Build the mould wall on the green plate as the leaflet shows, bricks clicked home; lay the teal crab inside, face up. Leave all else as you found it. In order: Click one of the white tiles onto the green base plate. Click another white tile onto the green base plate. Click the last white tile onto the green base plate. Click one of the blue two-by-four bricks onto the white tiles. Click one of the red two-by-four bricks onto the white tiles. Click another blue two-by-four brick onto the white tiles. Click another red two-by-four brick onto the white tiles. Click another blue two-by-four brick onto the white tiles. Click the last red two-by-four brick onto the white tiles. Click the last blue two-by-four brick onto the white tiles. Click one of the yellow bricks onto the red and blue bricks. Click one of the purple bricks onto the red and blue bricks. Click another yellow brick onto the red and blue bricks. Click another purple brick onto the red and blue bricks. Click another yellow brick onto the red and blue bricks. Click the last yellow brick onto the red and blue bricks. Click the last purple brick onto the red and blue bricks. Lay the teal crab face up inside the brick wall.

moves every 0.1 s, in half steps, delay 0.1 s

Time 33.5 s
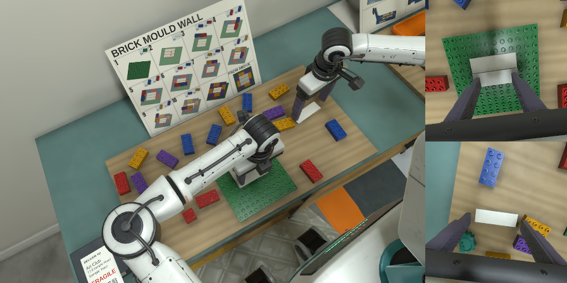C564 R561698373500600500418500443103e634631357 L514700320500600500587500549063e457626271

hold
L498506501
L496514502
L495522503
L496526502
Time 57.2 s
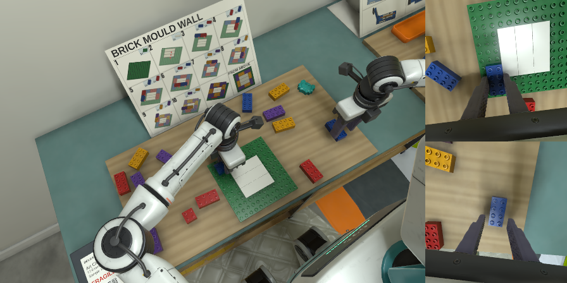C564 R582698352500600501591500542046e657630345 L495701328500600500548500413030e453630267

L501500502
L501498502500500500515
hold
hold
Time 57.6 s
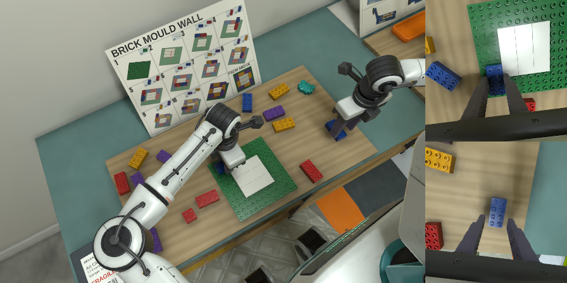C564 R582698352500600500591500542046e657630345 L495701328500600500548500412030e453630267

hold
hold
hold
L500498500
L499482498
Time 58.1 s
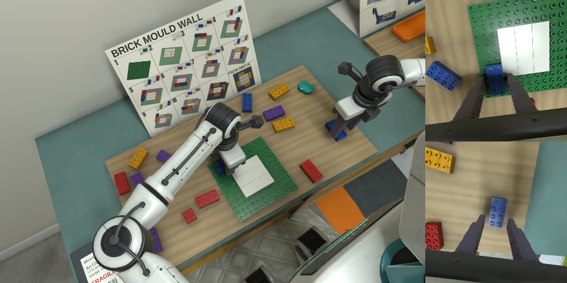C564 R582698352500600500591500542046e657630345 L495701328500600500548500413045e453630267

L497464495
L486460476500502500500
L471464452500506500500
L461480432499508498500e454486436
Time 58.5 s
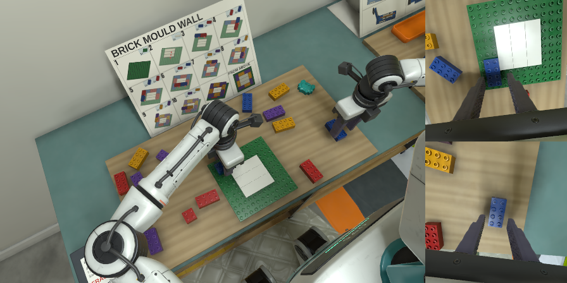C564 R582698352500600500591500542046e657630345 L493694325500600500547501412045e451627264

L458496425499508498500e454492427
L460510426498508501500
L465520435498508501500
L475526455498506501500
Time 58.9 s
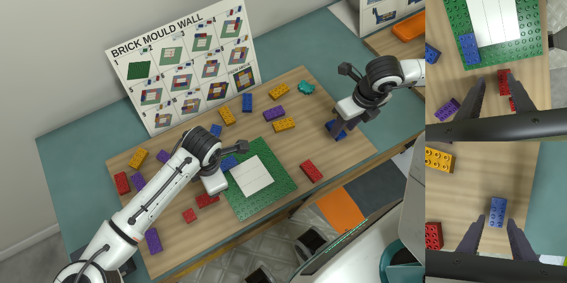C564 R582698352500600500591500542046e657630345 L485694309500600501542501409045e441626250

L486530473497504499500
L495518489
hold
hold
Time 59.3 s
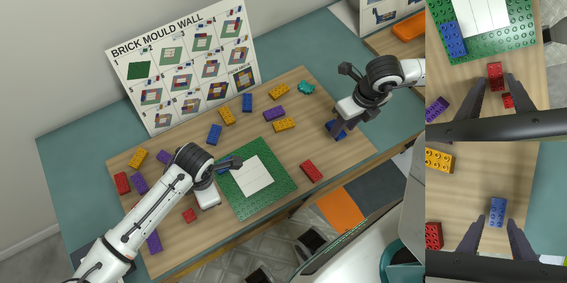C564 R582698352500600500591500542046e657630345 L482698304500600500539500408045e438628243

hold
L500512500
L502524499
L502526499
L500518500
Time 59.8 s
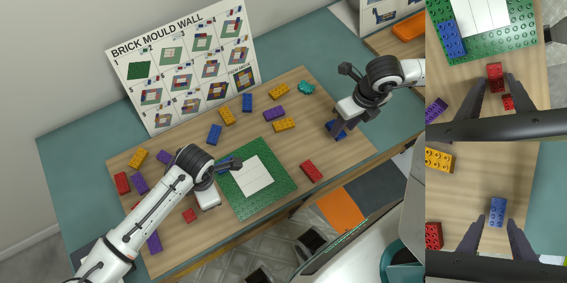C564 R582698352500600500591500542046e657630345 L482701304500600500540500408045e438630243

L500510500
hold
L500500500
L500500500501500502460
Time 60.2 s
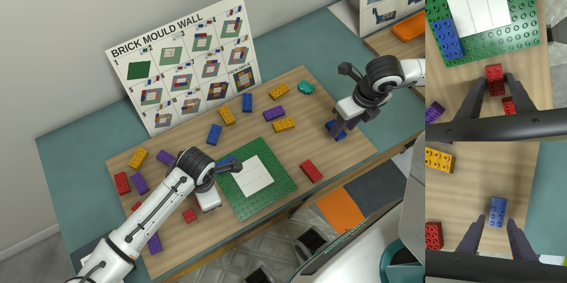C564 R582698352500600500591500542046e657630345 L482703304500600499540499408045e438631243

L500500500501500502460
L500500500500500500460
L500500500500500500460
hold
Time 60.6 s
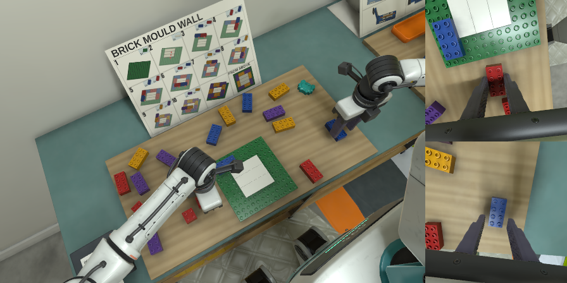C564 R582698352500600500591500542046e657630345 L482703304500600500539500408030e438631243

L500500500
L500496500
L500478500
L502458504
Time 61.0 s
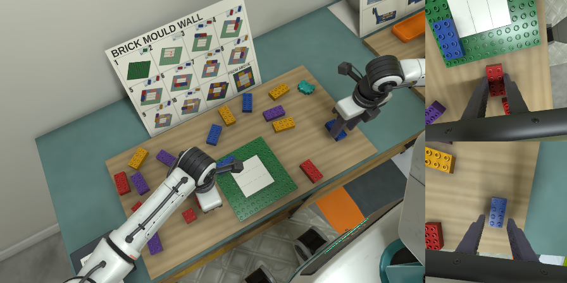C564 R582698352500600500591500542046e657630345 L482702304500600500539500408030e438631243

L519446524500498500500
L540448547499496498500e523472554
Re500498500 L555462564500494500500e538474575
L561480572500492500500e549484583
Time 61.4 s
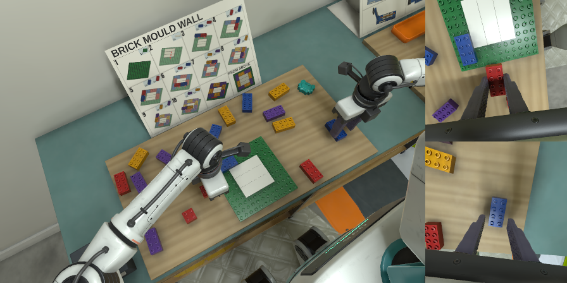C564 R582698352500600500591500542046e657629345 L488691311500600500541500409030e441626249

L565494575500494500500
L564498577502494499500
L562508574503494501500
L557514568503494501500
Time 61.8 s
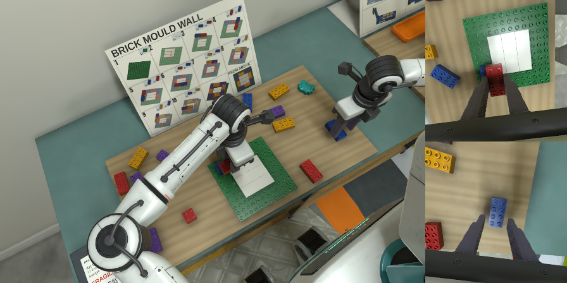C564 R582698352500600500591500542046e657630345 L502690327500600499546499411030e453624267

L543522550
L527526531504498498500
L512518514
L503506505
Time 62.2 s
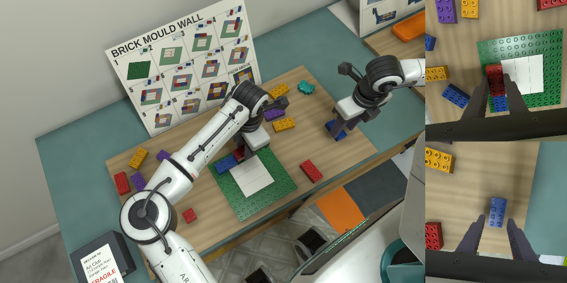C564 R582698352500600500591500542046e657630345 L510695336500600500548500412030e463627277

L501502502500500500500
hold
hold
L500508500
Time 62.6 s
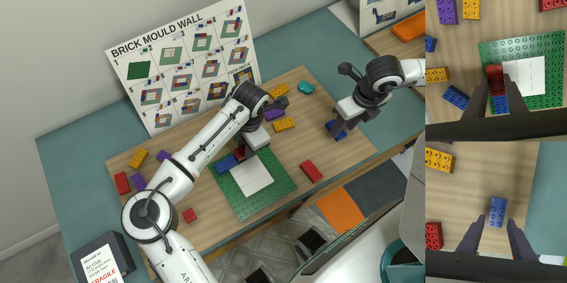C564 R582698352500600500591500542046e657630345 L510695337500600500548500412030e464627277

L498516501
L498524501
L497526499e501506502
L498520496
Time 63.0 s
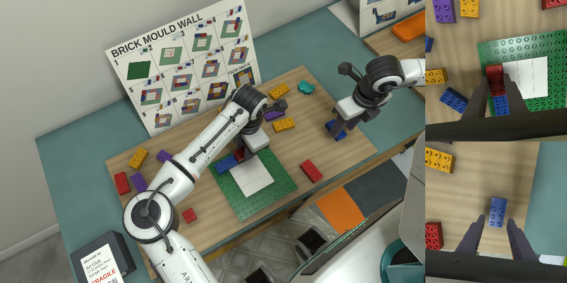C564 R582698352500600500591500542046e657630345 L510699337500600500548500412030e464629277

L500510496
hold
L501504497
hold
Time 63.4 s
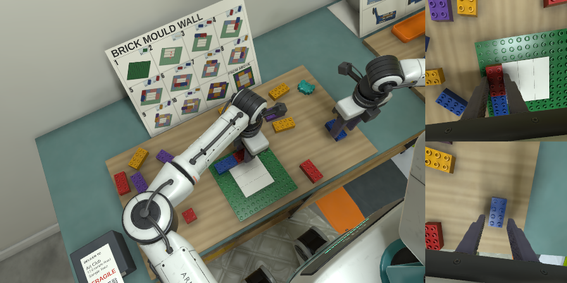C564 R582698352500600500591500542046e657630345 L510701336500600500549500413030e464629277

L500504500
L500520500
L500534500
L500536500
L500530500498500501500
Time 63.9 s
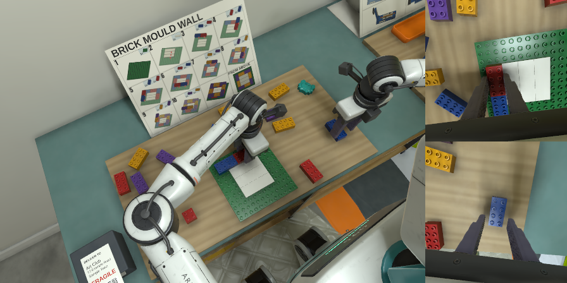C564 R582698352500600501591500542046e657630345 L510702336500600501549501413030e464630277

hold
hold
R499512503 L500516500
R499524503 L500502500
R499524503 L500500500
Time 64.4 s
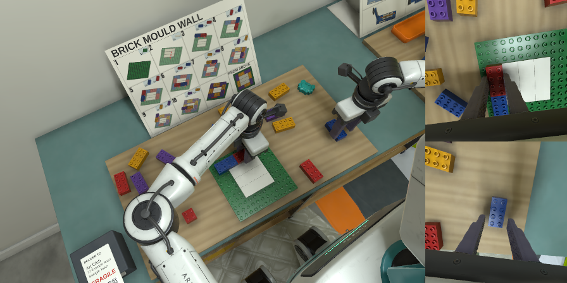C564 R582700352500600500591500542046e657630345 L510702336500600500549500413030e464630277

R500518500
hold
R500504500
hold
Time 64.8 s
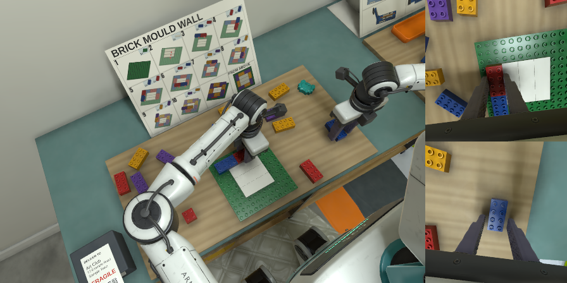C564 R582703352500600500591500542046e657631345 L510702336500600500549500413030e464630277

R500500500500500500460 L500498500498500501515
R500500500500500500460
R500500500500500500460
L500500500500500500500
R500500500498500501460
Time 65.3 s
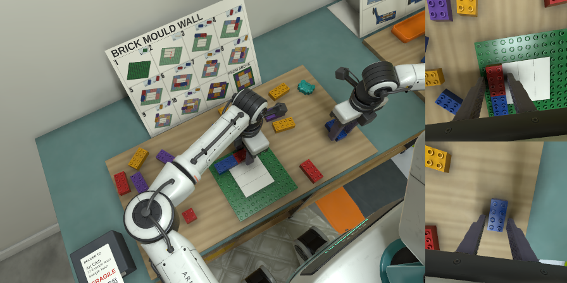C564 R582703352500600500591500542033e657631345 L510701336500600500549500413045e464630277

R500500500498500501490
R500488500500500500490 L499488498500498500500
R500464500502500499490 L499464498
R481446494 L480450488500490500500
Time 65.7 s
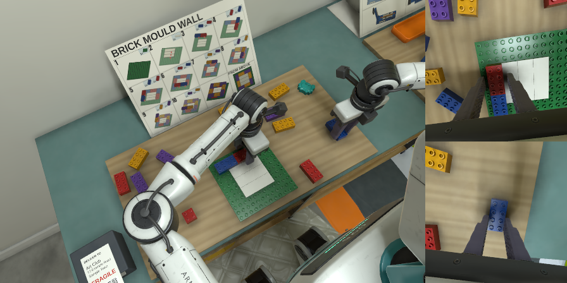C564 R582701352500600500591500542031e657631345 L510700336500600500549500413045e464630277

R447442484499498498500 L447452471500474500500
R418452476499496498500 L419464456500464500500e440474443
R402468471500496500500 L408476450500462500500
R397482469498496501500e392490543 L408486446499462498500
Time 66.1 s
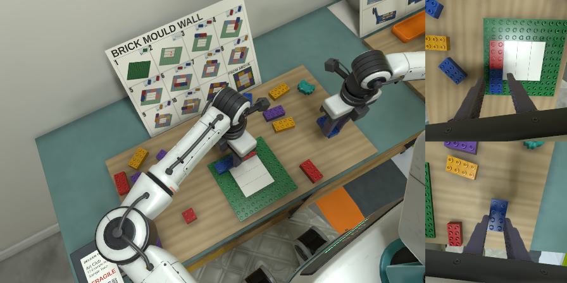C564 R569690348501600500590499543031e646629352 L497690329499600501565501424045e456624270

R395492470498496501500e387490535 L406492447497462499500
R393500471501496502500e389496525 L404496448498462501500
R395504470501496502500e386502515 L406500447498462501500
R398508471501496502500e394504504 L408500446498462501500
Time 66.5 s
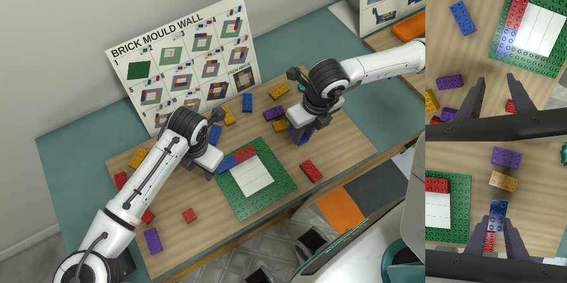C564 R546689342501600500589499546031e622627360 L477688318500600501584500446045e443623253

R401516472501496502500e398504498 L408504448498462501500
R418524476 L419506456500462500500
R444528482499498503500 L437506465500462500500
R469526491 L455506473498462501500
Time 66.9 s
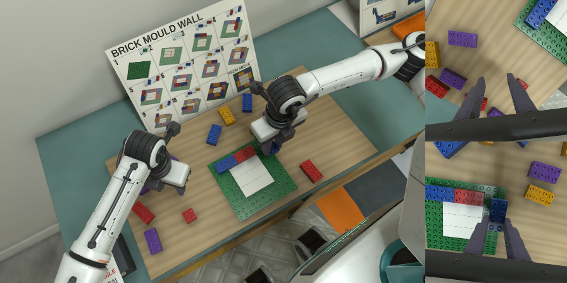C564 R527692336501600500588499548031e599628359 L458689307500600500596500473045e436624237

L462506479498462501500
L463506481500462500500
L465506480500462500500
R500500500 L469508482500462500500
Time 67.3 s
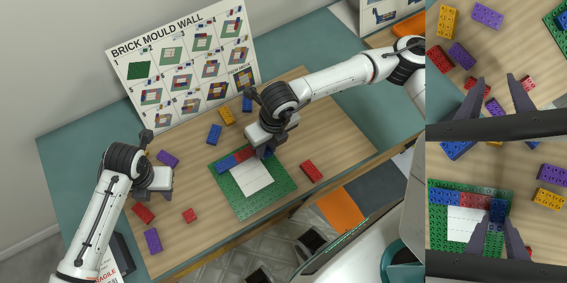C564 R525695335500600500588500548031e596630359 L450691302500600500600500502045e435625229

L471508483500462500500
L471508483500462500500
L472510485500462500500e498500483
L475512486498462501500e499494485
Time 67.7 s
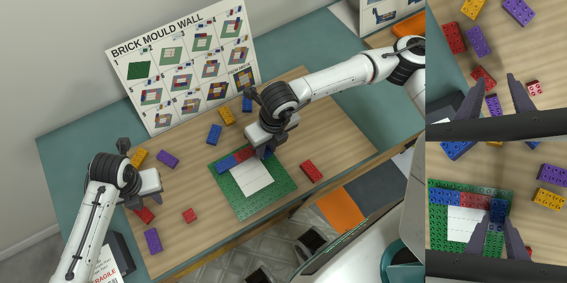C564 R524695335500600500588500548031e596630359 L443692299500600500595500530045e434626224

L476512488498462501500e498502487
L478512488500462500500e499506485
L481514489500462500500
L485516492500462500500
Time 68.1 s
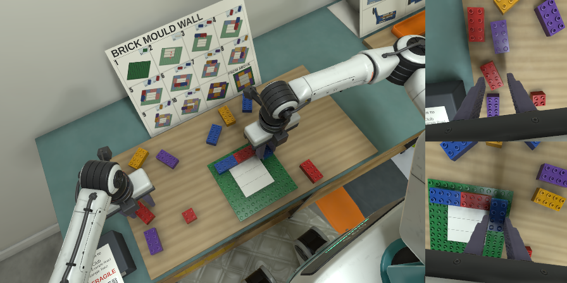C564 R524695335500600500588500548031e596630359 L438695296500600500583500556045e434626221

L491516496500462500500
L496514497501470502500
hold
L500502500500498500500
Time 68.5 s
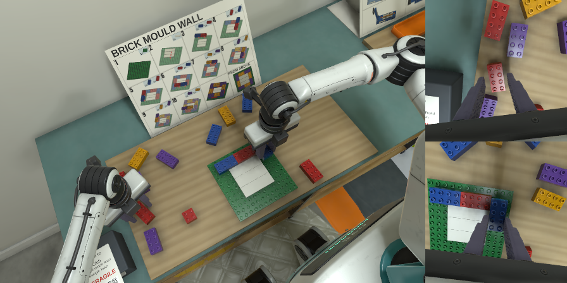C564 R525695335500600500588500548031e596630359 L437698295500600500567500575045e433628220

hold
hold
R501506502
R501514502
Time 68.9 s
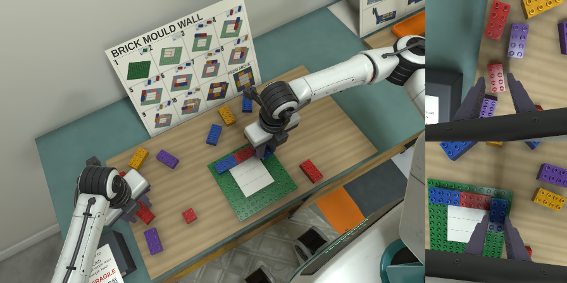C564 R524695335500600500588500548031e596630359 L436698295500600500567500575045e433628220

R498524501
R497526499
R497520499
R500512500
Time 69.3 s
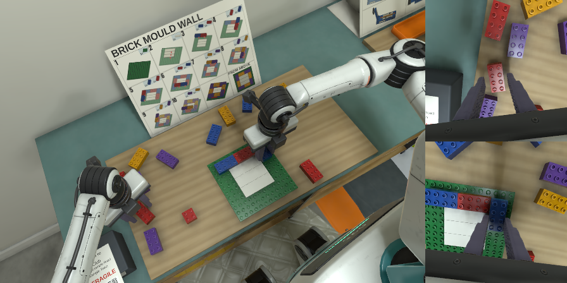C564 R524700335500600500587500548031e596632359 L437698295500600500567500575045e433628220

R501504497
R502500495
R501500497
R499504503
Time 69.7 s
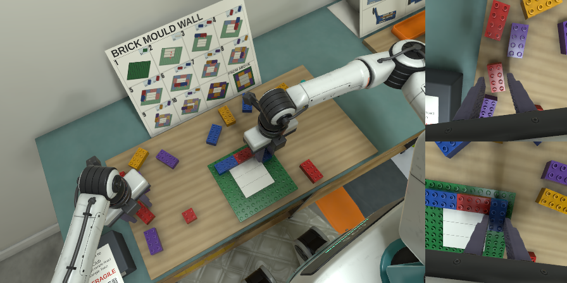C564 R524701335500600500588500548031e596633359 L437698295500600500567500574045e433628220

R499518503496500497500
R499532503494500496500
R501534502
hold
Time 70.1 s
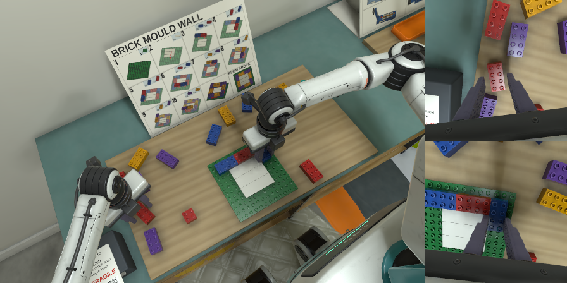C564 R524702335501600498588500548031e595634358 L437698295500600500567500574045e434628220

hold
R501514502
R501502502
R501500502
R501498502497500499515
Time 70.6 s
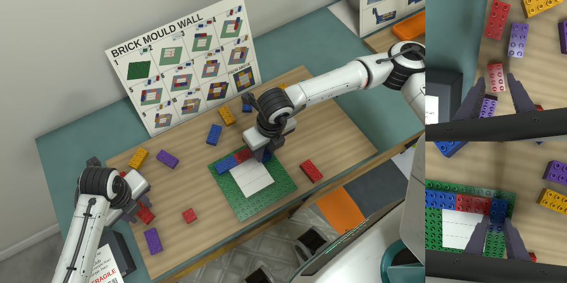C564 R524702335501600498587500548031e595634358 L437699295500600500567500574045e433628220

hold
hold
hold
hold
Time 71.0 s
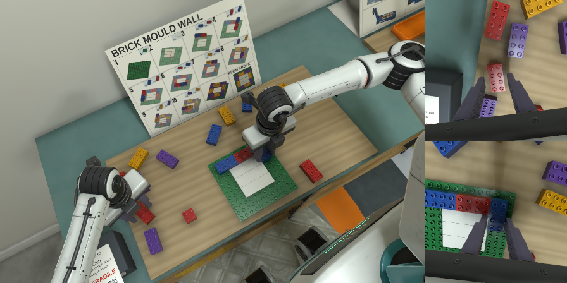C564 R524701336501600497587500548046e595634358 L437698295500600500567500574045e433628220

hold
R500498500
R500478500
R507456496
R537454485502498499500
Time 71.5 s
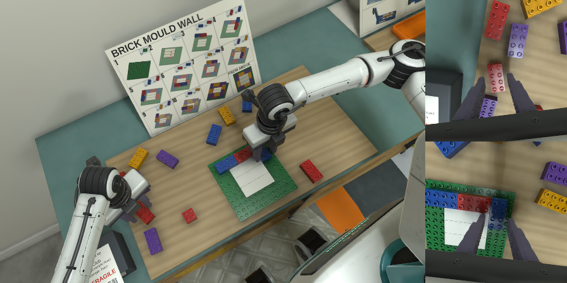C564 R524698335501600497588500548046e595633359 L437698295500600500567500574045e433628220

R571464473503496501500
R592482465
R597496462500496500500
R594510464502496499500
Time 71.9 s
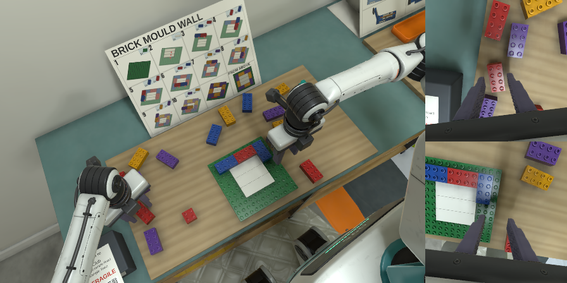C564 R540692329500600499587501550046e606629360 L437698295500600500567500574045e433628220

R586522466502496499500
R563530475
R537532485
R516522492
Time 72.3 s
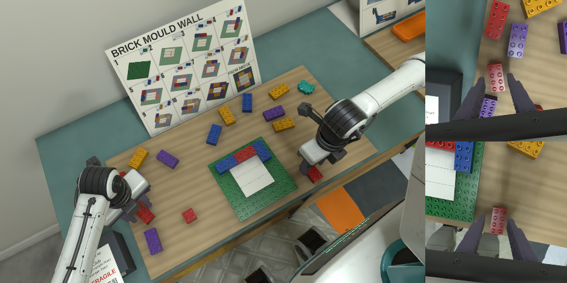C564 R556696323500600500585500552046e621631360 L437698295500600500567500574045e433628220

R505508497500500500500
hold
hold
R500512500e500500500
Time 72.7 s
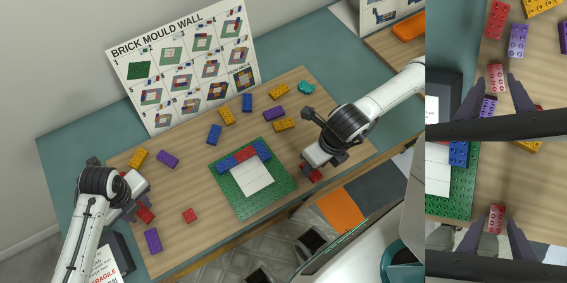C564 R557698323500600500585500552046e623633359 L437698295500600500567500574045e433628220

R501522502e502506499
R501524502e502508499
R500518500
R500510500
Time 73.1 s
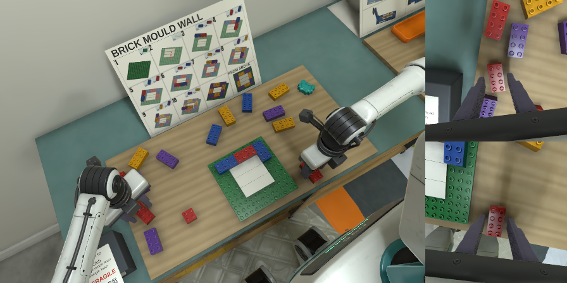C564 R557702323500600500585500552046e623634359 L437698295500600500567500574045e433628220

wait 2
R500500500500500500460
R500500500500500500460
R500500500500500500460
hold
